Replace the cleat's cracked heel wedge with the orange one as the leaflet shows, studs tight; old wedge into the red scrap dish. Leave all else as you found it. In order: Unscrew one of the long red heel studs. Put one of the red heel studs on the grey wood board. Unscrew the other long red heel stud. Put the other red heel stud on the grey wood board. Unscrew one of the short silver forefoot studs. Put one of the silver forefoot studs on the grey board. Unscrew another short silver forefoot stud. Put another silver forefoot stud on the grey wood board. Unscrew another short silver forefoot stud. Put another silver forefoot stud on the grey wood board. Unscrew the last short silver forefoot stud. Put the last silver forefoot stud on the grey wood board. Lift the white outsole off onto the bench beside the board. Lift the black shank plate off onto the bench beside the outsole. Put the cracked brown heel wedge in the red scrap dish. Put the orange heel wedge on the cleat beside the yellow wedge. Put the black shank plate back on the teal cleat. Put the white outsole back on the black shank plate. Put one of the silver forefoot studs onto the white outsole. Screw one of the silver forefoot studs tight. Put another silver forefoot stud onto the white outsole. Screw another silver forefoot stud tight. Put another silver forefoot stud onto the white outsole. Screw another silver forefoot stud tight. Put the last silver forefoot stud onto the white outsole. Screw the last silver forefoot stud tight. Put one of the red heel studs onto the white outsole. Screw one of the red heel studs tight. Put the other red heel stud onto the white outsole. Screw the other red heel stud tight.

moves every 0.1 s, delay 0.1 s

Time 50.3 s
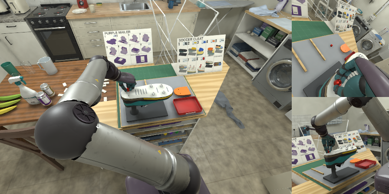C549 R480630383500600499580501561009t516534624i524559625m506558625r491540558l479540553e472553282

R502499499501431500500t500515495m500495498
R502500499501433501500
R501499499501442501500i498493497r500502499l500501499
R501499499501452501500
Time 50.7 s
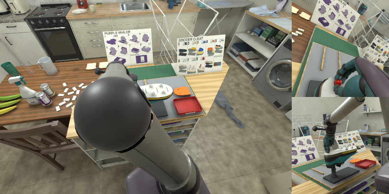C549 R479630383500600499515501599009t516534624i524559625m505558624r490541557l479541551e494537280

R501499500501460501500
R501499500501463501500
R501498500501464501500
R501498500501464501500
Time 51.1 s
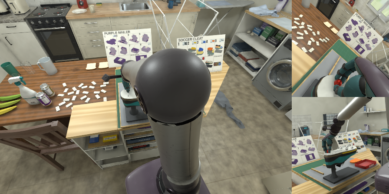C549 R479630383500600499469501595009t515534624i524559625m505558624r490543556l478542551e513531287

R501498500500464501500
R501498500500461501500
R501498500500454501500
R500498500501447501500
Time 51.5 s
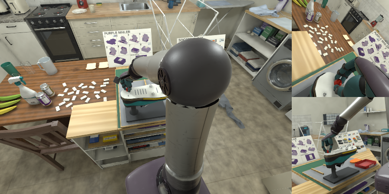C549 R479630383501600499433501574009t515535624i524559625m505558625r490543556l478542551e522531293

R500498500501439501500e505512543
R500498500501435502500
R500498500500432502500
R500498499500431501500
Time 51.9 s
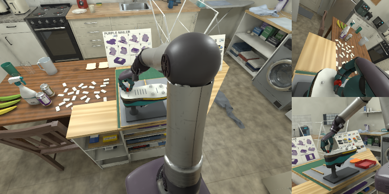C549 R479630383501600500401501517009t515534624i524559625m505558625r490543556l478542551e524534305

R500498499500431501500
R500499499500431500500
R500499499499431500500e484534546
R500499499499431500500t499515495
